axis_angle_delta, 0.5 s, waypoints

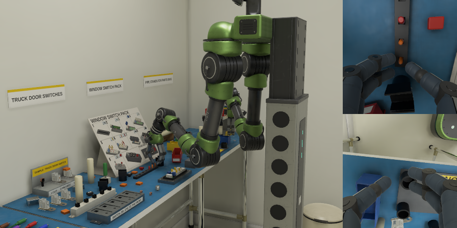R 300 -519 95, 0 1 -100, -21 98 1, 24, tips 0 -21 146, 12 20 147, -12 20 147. L 506 7 27, -8 9 -99, 99 -7 -9, 14, tips 0 16 146, 12 -14 146, -12 -14 146. Base. Camera -423 1545 545, 47 -87 -16, -88 -48 -1

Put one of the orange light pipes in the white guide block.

right position: 0.0 0.0 0.0; gripper: 2.3; thumb: 0.0 0.0 0.0; index: 0.0 0.0 0.0; middle: 0.0 0.0 0.0
left position: 0.1 0.0 -0.5; rotation: -0.02 0.10 -0.99 0.7; gripper: 0.5; thumb: 0.0 -0.5 -0.1; index: 0.0 0.4 0.0; middle: 0.0 0.4 0.0
base: 0.0 0.0 0.0
